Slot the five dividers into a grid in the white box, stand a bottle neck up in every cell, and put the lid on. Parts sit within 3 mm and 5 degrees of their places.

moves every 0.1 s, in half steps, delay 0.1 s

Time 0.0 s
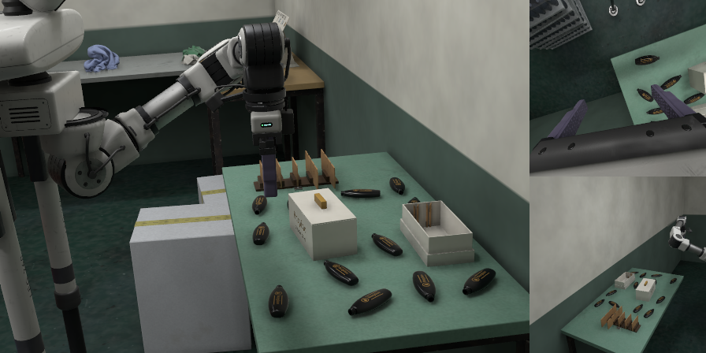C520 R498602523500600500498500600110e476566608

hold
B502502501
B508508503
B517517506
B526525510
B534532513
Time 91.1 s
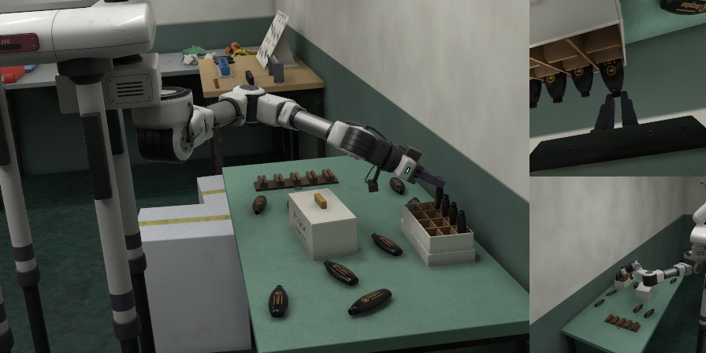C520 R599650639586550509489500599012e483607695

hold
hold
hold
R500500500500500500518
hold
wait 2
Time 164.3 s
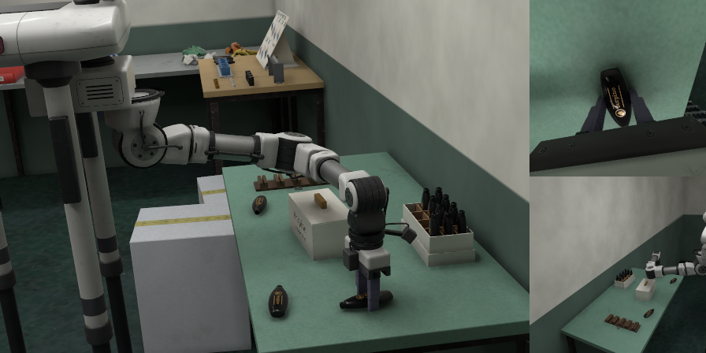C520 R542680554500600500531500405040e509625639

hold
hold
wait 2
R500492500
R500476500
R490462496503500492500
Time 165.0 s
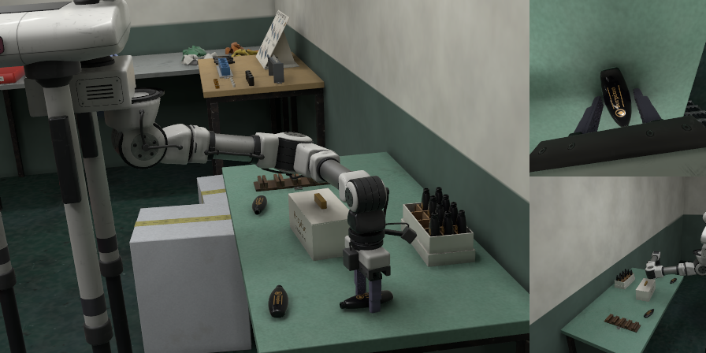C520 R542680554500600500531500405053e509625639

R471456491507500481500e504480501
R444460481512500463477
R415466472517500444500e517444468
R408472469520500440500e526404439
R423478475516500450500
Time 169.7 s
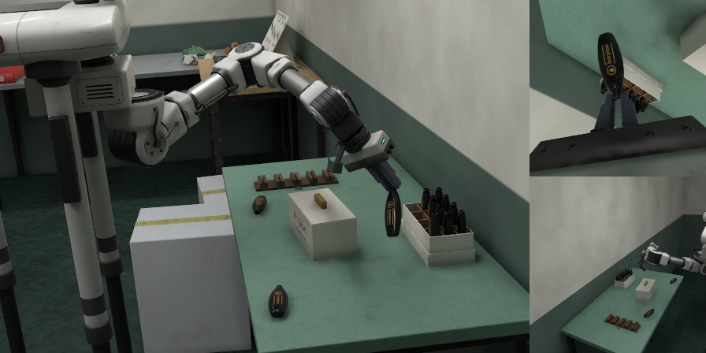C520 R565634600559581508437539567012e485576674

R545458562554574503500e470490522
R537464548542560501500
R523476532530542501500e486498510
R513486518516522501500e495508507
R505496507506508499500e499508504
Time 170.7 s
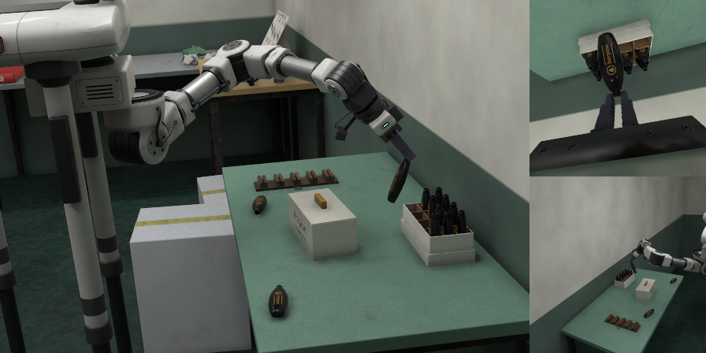C520 R575623614562578506489500599012e479576679

R533512493504500464500
R544522491506500450500
R540538490504500450500
R530554491502500462500
R515564494501500480500
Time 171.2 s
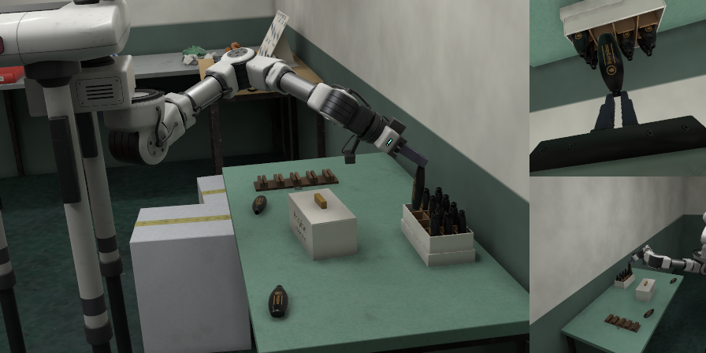C520 R583628613582557509489500599012e481582680

R504566499e512558504
R500566500e508548503
R500564500e506542503
R500558500
R498548500
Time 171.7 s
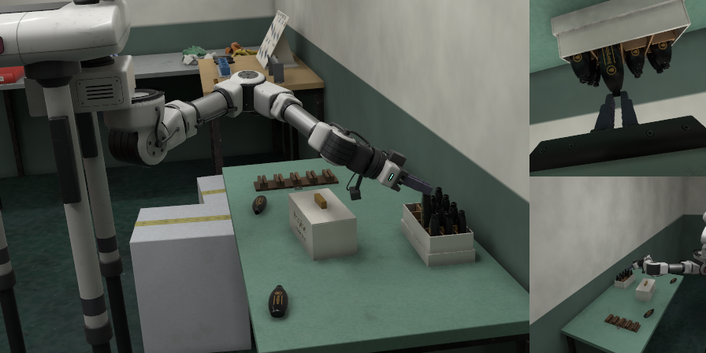C520 R585644612587549509489500599012e484596680

R498536500
R500522500
hold
hold
hold
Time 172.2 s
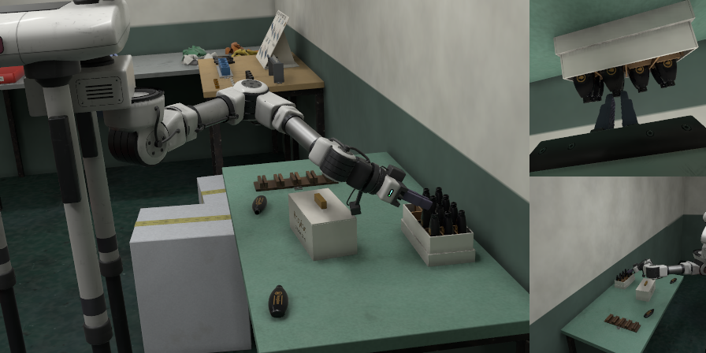C520 R585651612587549509489500599012e485601680

R500506502500500500518
hold
hold
R502504500
hold
hold
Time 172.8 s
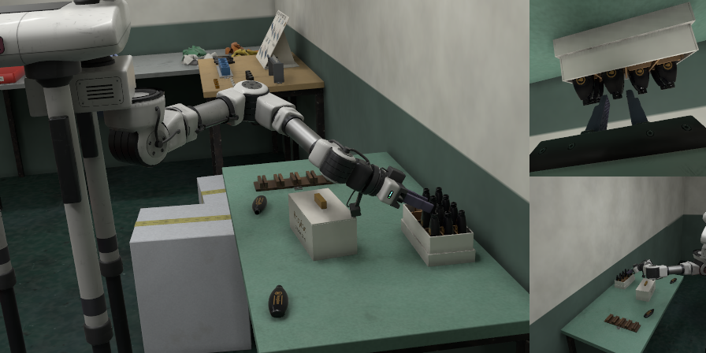C520 R585652612587549509489500599030e485602680

R500498500
R492484499
R482468497498500502500
R466458495489498506500
R453464492477494515500
R435484488459486526500
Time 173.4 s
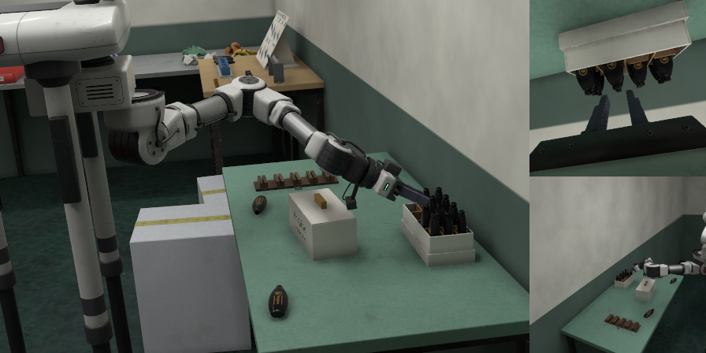C520 R582647612586550508488503599030e483598681

R420506481444480536500
R410518478434472542500
R406520477434468548500e465552527
R405520475435464550500e468552521
R403520474439462555500e469552519
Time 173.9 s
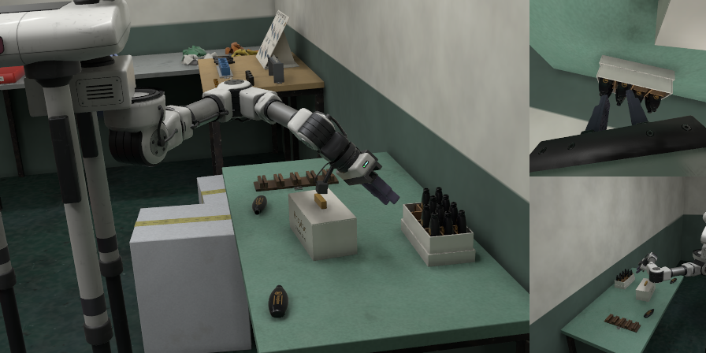C520 R562647607567574493464540584030e474603688

R403520474442460558500
R403516474446458560500
R401518474451458563500
R403514474457456566500
R405514475461456567500
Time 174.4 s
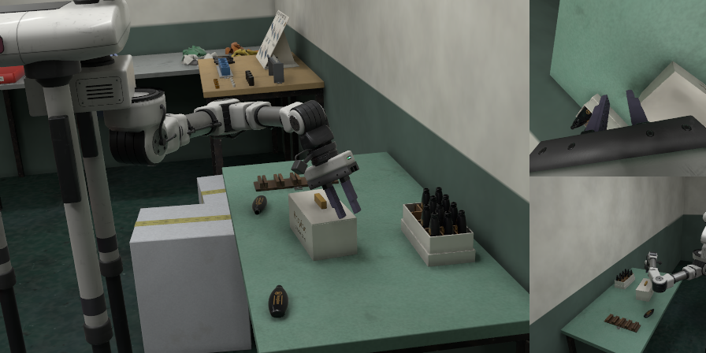C520 R537651601532590470419542541030e467615692

R408512477467460566500
R426508482475468555500
R450504486484478538500
R473504492493488521500
hold
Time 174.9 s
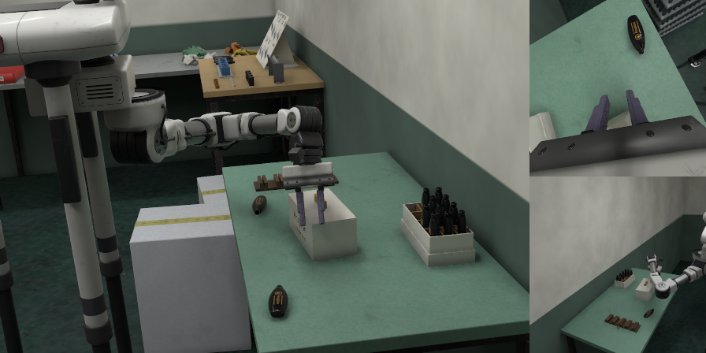C520 R517654596501587451400504506030e461623693

hold
R500500500
hold
B497497500
B487490500
B473480500
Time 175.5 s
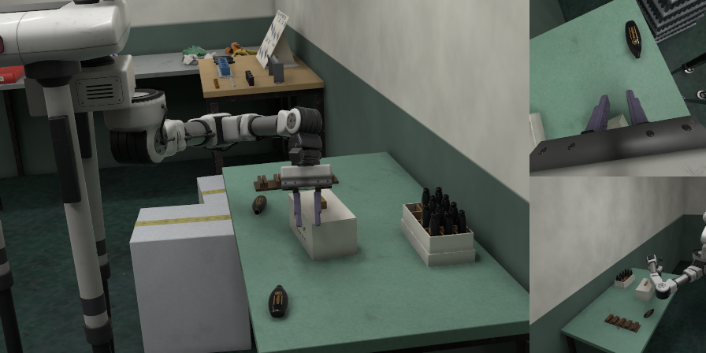C520 R516654596498587451400500504030e461623693

B462473500
B459470500
B463473500
B474481500
hold
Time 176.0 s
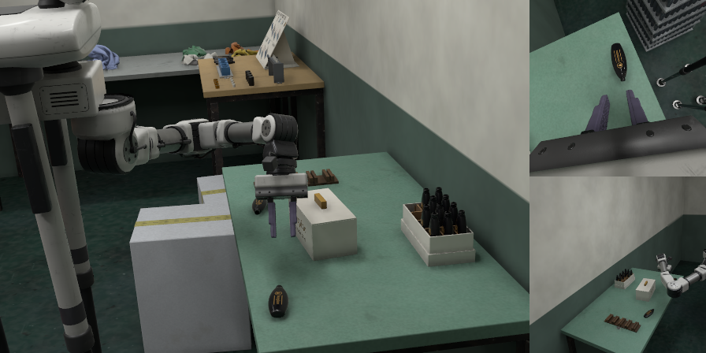C520 R500654581498587451400500504030e446623679

hold
hold
hold
hold
hold
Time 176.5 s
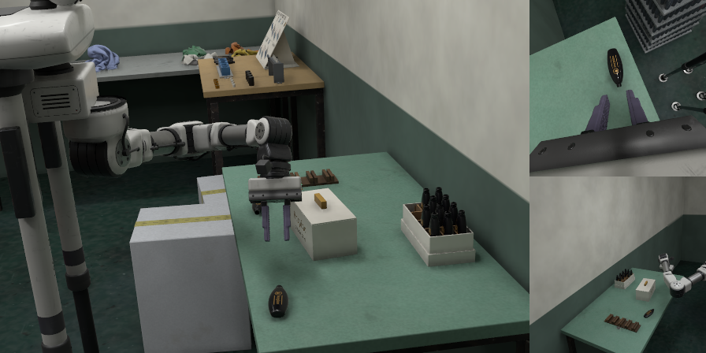C520 R498654579498587451400500504030e443623676

hold
R500508500
R500516498
R500536498
R500554498
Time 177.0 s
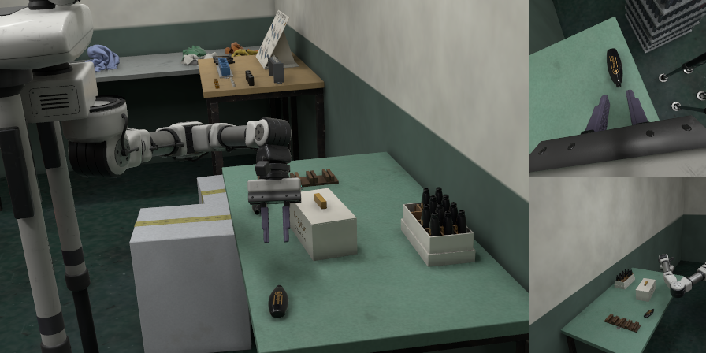C520 R498655579498587451400500504030e443624676

R500556498
R500544498
R500524500
hold
hold
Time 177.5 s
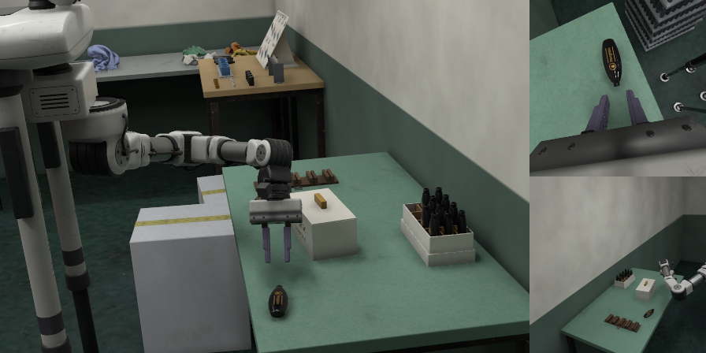C520 R498667578498587451400500504030e441629675

hold
R501518492
R503536482
R502550474
R500548474
R499540480
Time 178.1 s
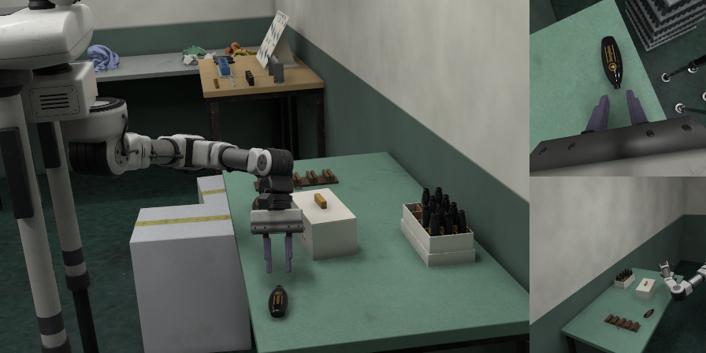C520 R499673575498587451400500504030e443632674

R498528486500500500470
R499514492
hold
hold
hold
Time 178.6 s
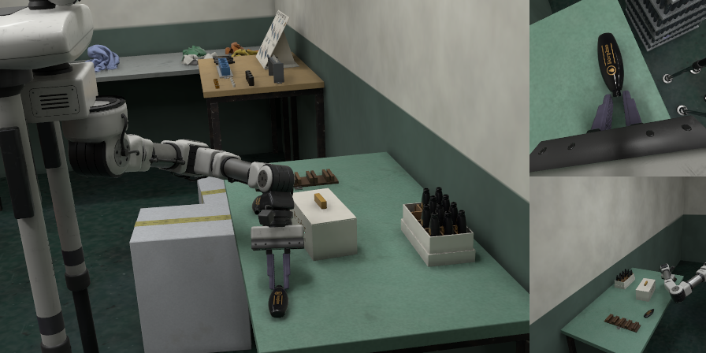C520 R498679572498587451400500504013e444635672

hold
R500496500
R500482500
R504466501500502498500
R518448511504508490500e512476504
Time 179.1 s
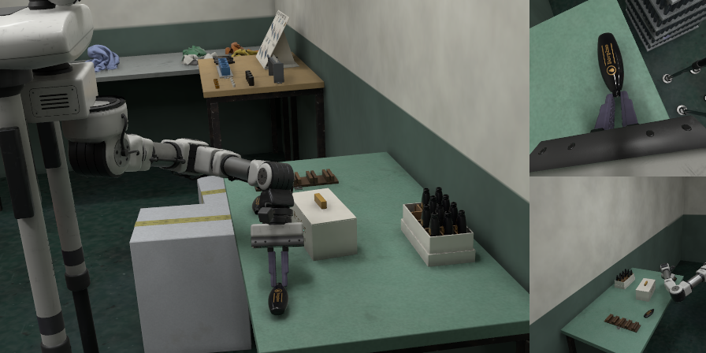C520 R498677572498587451400500504012e444634672

R537438524507516483500
R566436543515528468500
R592438557523538457500
R609436568530544450500
R612434571532548450500
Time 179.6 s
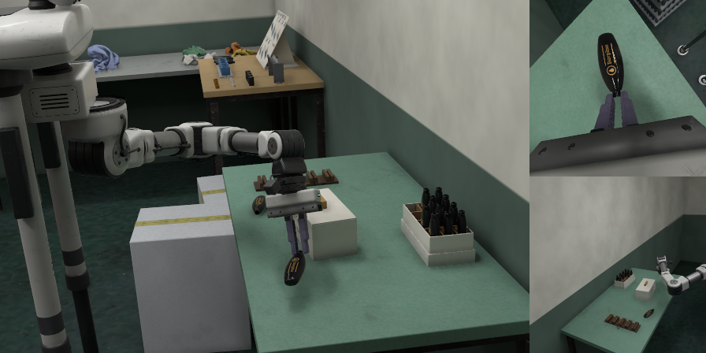C520 R514661582511591461406522527012e449623673

R612434571536548453500
R612434571538548455500
R612432571542548456500
R612432573543548458500
R610430570547546461500
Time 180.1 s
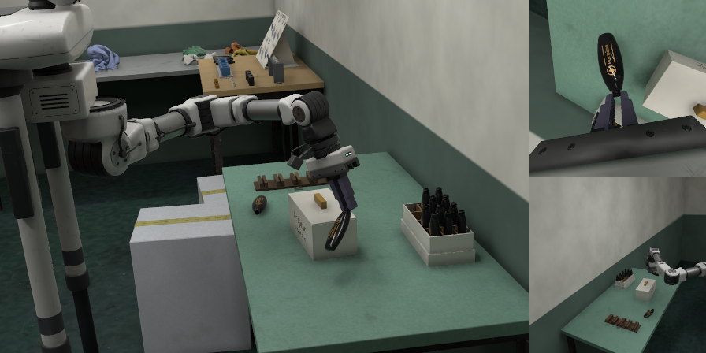C520 R542644599535592482441537572012e455606672

R610430570550546464500
R610430570552544466500
R607434568551542470500
R584446554544532477500e519470481
R559462538533522485500
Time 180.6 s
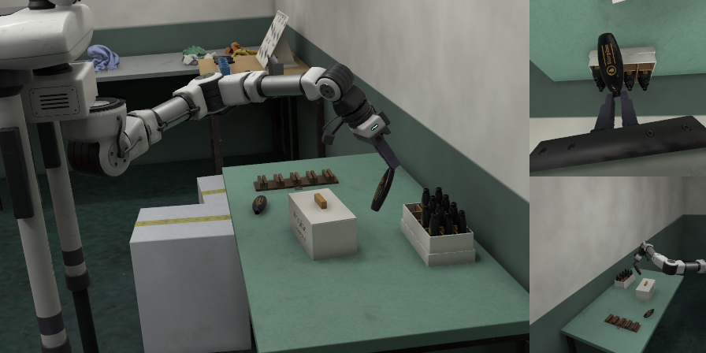C520 R569627617557582502482510598012e461592667

R531482521518512491500
hold
hold
hold
hold
hold
